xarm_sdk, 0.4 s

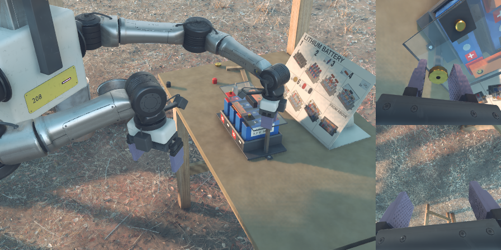R 597 -154 1218, 5 6 -100, 100 6 5, 94. L 652 405 995, -3 0 -100, -10 99 0, 39. Base. Camera 1061 -744 1843, -44 68 -58, 85 52 -3
right.set_servo_cartesian([597.1, -154.5, 1218.2, 177.0, -3.1, 93.6])
right.set_gripper_position(850)
left.set_servo_cartesian([652.2, 405.4, 995.0, -180.0, -1.7, -174.1])
left.set_gripper_position(349)
base.move(0.0, 0.0, 0.0)

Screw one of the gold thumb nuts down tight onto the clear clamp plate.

left.set_servo_cartesian([652.1, 405.6, 995.2, -179.8, -1.9, -128.8])
